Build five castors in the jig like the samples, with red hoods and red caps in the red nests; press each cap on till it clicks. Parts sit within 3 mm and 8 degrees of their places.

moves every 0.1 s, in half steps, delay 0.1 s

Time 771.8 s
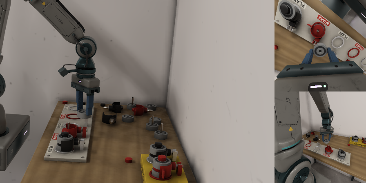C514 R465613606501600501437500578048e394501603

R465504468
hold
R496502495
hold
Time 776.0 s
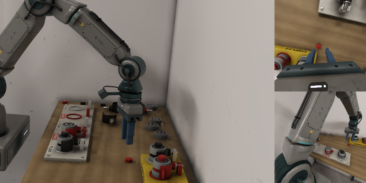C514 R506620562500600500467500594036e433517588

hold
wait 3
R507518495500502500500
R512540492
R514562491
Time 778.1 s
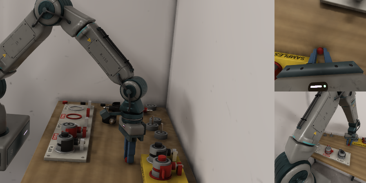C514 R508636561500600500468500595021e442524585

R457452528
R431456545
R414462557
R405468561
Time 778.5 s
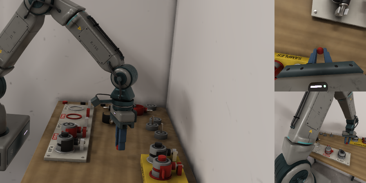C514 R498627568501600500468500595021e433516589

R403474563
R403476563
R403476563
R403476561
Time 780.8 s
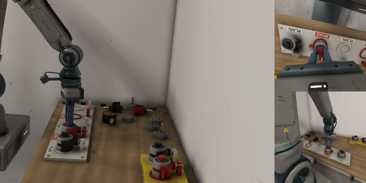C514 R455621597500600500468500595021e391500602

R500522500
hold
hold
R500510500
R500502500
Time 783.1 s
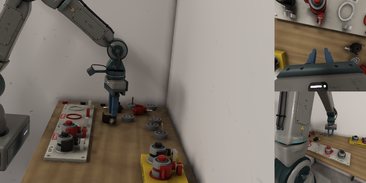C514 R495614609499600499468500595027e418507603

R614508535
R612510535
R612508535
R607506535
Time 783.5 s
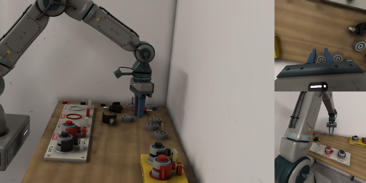C514 R518616616499600499468500595027e436518606

R600506531
R576506522
R550504516
R523500507
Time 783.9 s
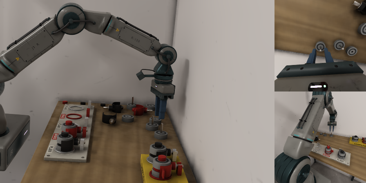C514 R536617621499600499468500595027e451532610

hold
R500500500502500499500
hold
R500500500
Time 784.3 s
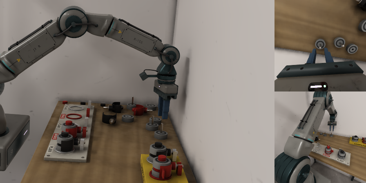C514 R538617622500600500468500595027e454534610

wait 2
R500516500
R500532500
R500548500
R500550500
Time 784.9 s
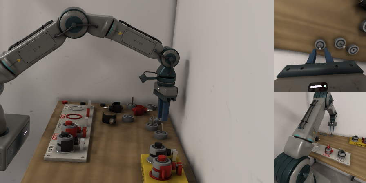C514 R538620622500600500468500595027e454535610

R500542500
R500528500
R500512500
hold
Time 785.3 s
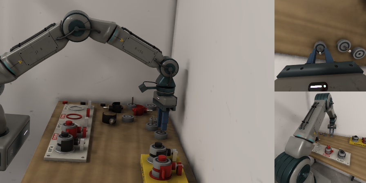C514 R538628622500600500468500595027e456537610

hold
R500500500500500500472
hold
hold
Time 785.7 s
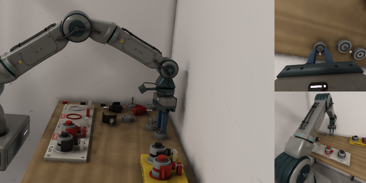C514 R538629622500600500468500595013e457538610

hold
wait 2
R494484500
R483468500
R456456501
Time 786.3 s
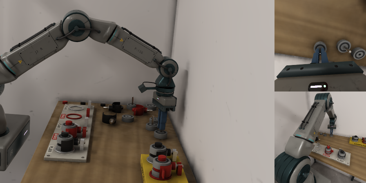C514 R537627622500600500468500595006e456537610

R427456502
R406462503
R395470503
R392476501
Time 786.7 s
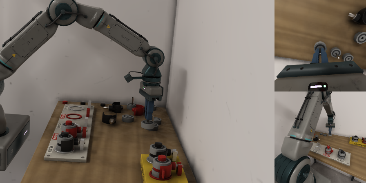C514 R522619623500600500468500595006e445525609

R391476502
R391478504
R393480503
R393480503
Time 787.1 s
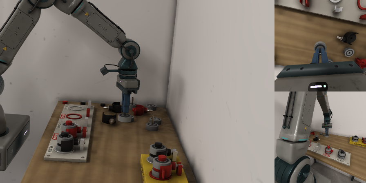C514 R500615623500600500468500595006e427512609

R391478502
R391478502
R393480503
R393492503
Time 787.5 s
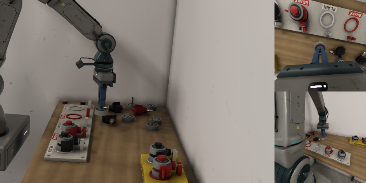C514 R478610624501600500468500595006e408504607

R397508502
R416536502
R439556502
R468556500
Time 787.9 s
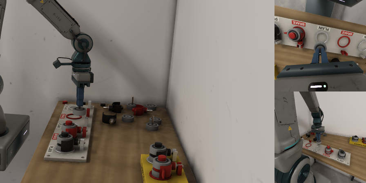C514 R459614625500600500468500595006e392501606

R487540500
R498520501
R500508500
hold
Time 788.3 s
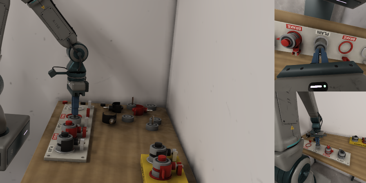C514 R456621625500600500468500595006e395501607

hold
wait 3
R490508501
R481518500
R483522500
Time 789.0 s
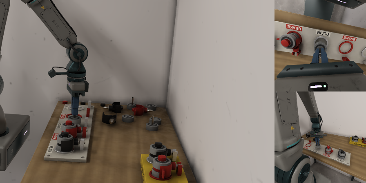C514 R456622625500600500468500595006e395501607

R494518500
hold
hold
hold
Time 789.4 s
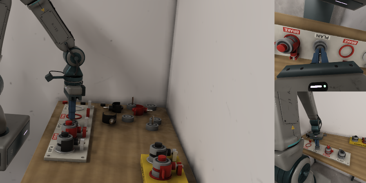C514 R453626625500600500468500595006e397501607

R500500500502500499518
hold
hold
hold
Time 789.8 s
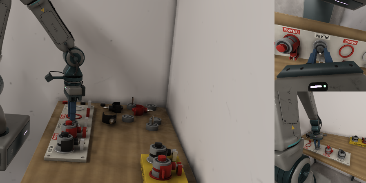C514 R453626625500600501468499595024e397501607

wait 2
R500480500
R500454500
R503422501
R506402504
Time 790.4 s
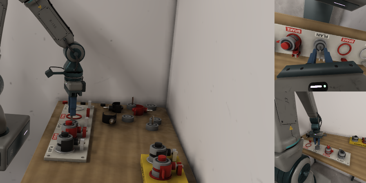C514 R453620625500600501468499595024e393501606

R517394513498504501500
R530408526498512501492
R549464542500536500500
R566526555501560502500
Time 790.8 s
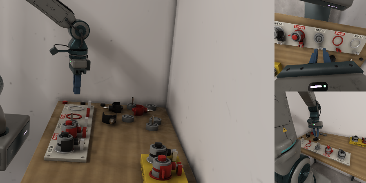C514 R458600629501600500474500596016e383500605

R575562563501574502500
R576568565501574502500
R569566563502572499500
R564562556501564497500
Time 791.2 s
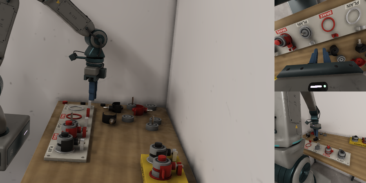C514 R472611641499600500523501597016e403503610

R549548544501544497500
R533532529502522499500
R517516513
hold
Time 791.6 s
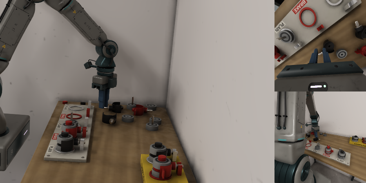C514 R482620649500600500548500588016e418508616

hold
R498498501
hold
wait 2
R506512504
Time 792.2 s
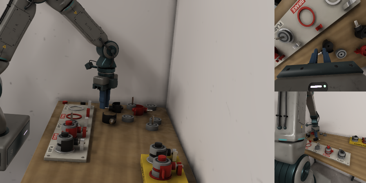C514 R482620649500600500548500588016e419509616

R514526510
R514540510
R509544507500498500500
R503536503
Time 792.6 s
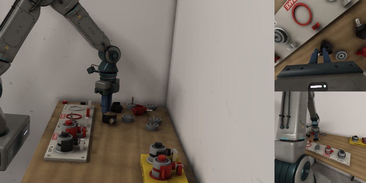C514 R484626651500600500548500588016e423511618

R503526501
hold
hold
hold
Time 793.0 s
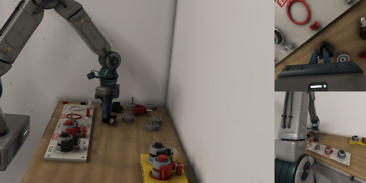C514 R484631651500600500547500588016e426513619

R500500500500500500484
hold
hold
hold
hold
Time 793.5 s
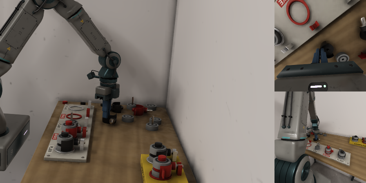C514 R484631651500600500547500588003e426513619

hold
R496482495
R490466491499498498500
R482454479499482498500
R472458469498462501500
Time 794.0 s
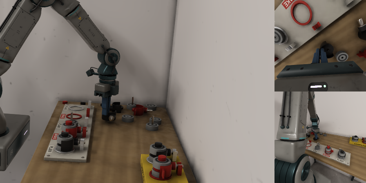C514 R483626650501600500546500589003e424512618

R471464466498444501500
R472472467498434501500
R475478471498430501500
R474480469498430501500
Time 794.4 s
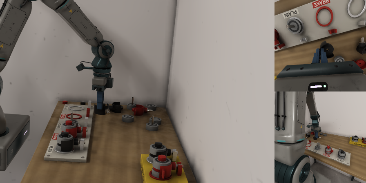C514 R477619643500600500507500600003e415507613

R474480469500430500500
R472482469500430500500
R472484469498430501500
R474484469498430501500
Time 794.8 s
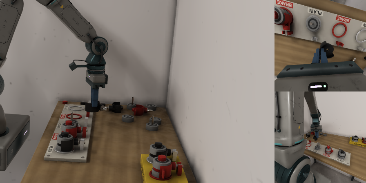C514 R472615637500600500459500591003e408504608

R472484469498430501500
R474484467498430501500
R471488466498428501500
R471492466498432501500
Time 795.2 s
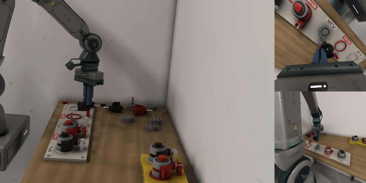C514 R467612631500600500421500561003e400502606

R475504471500450500500
R482512479500470500500
R490512489
R496504495498496501500
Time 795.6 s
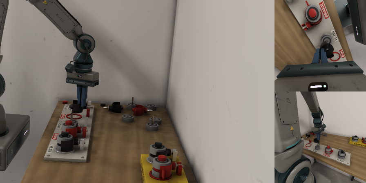C514 R462613626500600500406500534003e394501605

hold
hold
hold
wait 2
R493508492502498499500
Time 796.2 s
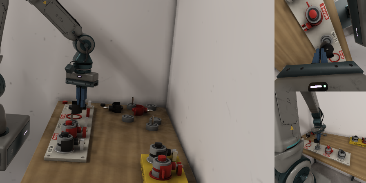C514 R462613625500600499406500533003e394501605

R487514486
R489518487
R496518495
R499524498
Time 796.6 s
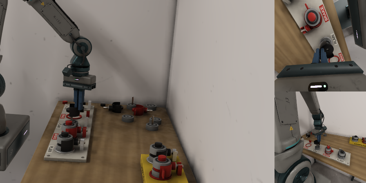C514 R460616623500600500405500532003e394501605

R500528500
R500530500
R500532500
R500528500
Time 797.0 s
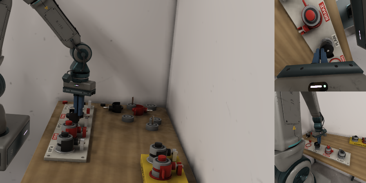C514 R460622623500600500405500532003e398502605

R500520500
R500510500
hold
hold
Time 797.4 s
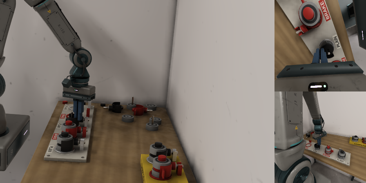C514 R460626623500600500405500532003e402502605

hold
R500500500502500499511
hold
hold
hold
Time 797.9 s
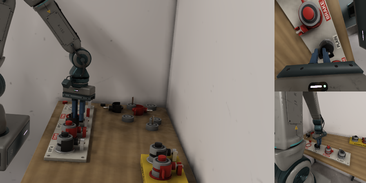C514 R460626623501600501405500532014e402502605

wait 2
R502480499
R508460504
R534448520
R563454535498500501516
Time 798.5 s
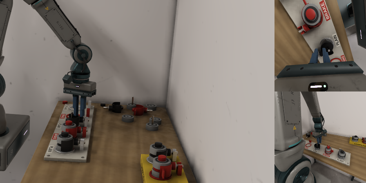C514 R461621624501600501405500532014e399502605

R591474549
R600492556501500502516
R605504557
R605508557502500499516
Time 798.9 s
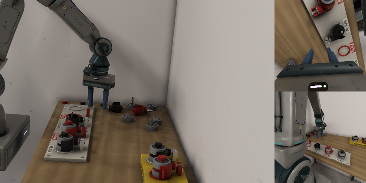C514 R479616634500600500405499532047e410505606

R605508557
R605508557
R605508557
R605510557
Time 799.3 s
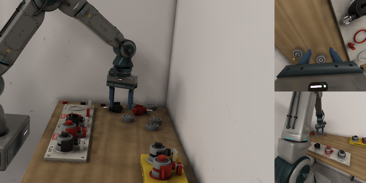C514 R501618645500600500405500532063e430514610

R605508557
R602508556
R597508553
R591508549
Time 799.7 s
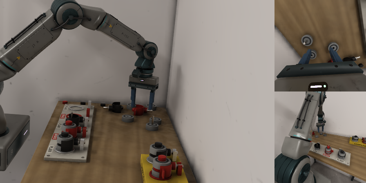C514 R522619656500600500405499532063e447527617

R570506537
R546502524
R523498511
hold
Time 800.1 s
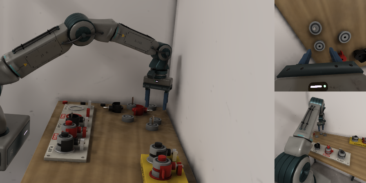C514 R534621662500600500405500532063e457542624

hold
R500500500
hold
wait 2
R500516500
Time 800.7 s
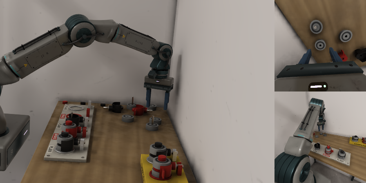C514 R535621663500600501405500532063e458543624

R500534500
R502552499
R502554499
R500546500
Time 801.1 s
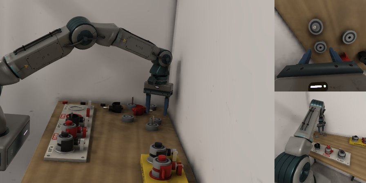C514 R535628663500600500405500532063e459545624

R500530500
R498514501
hold
R500500500
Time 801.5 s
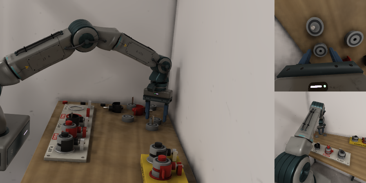C514 R535634663500600500405500532063e460547625

hold
R500500500498500501481
hold
hold
hold
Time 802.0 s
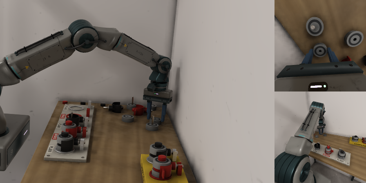C514 R535634663500600500405500532049e460547625

R499500498500500500494
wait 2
R492482496
R482464491
R452454477
R424458463500502500500
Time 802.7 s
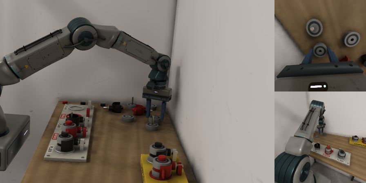C514 R534630662500600500405500532049e459544624

R403466453500506500500
R396474451501508502500
R394480450501510502500
R393480448501510502500
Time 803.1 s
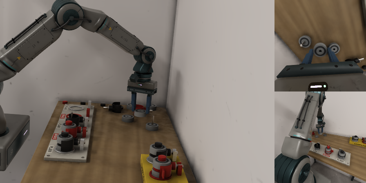C514 R516623654501600500407501536049e445526617

R393482448498510501500
R393482448498510501500
R394482450499510503500
R393482448501510502500
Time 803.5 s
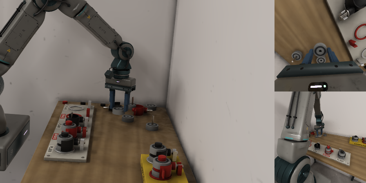C514 R494620644501600500409501542049e427512611

R394482450501510502500
R394482450498510501500
R399482453498508501500
R408484456501506502500
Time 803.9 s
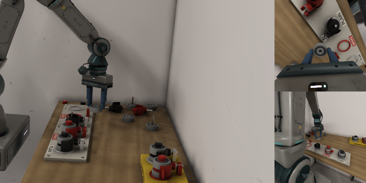C514 R472616634501600500413501549049e407504607

R431488467
R454492478
R480496490498500501500
R492498496
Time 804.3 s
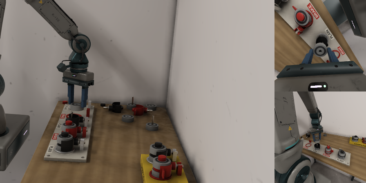C514 R457613627500600500414500551049e390500606

hold
hold
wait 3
R492508494
R482516491503500501500
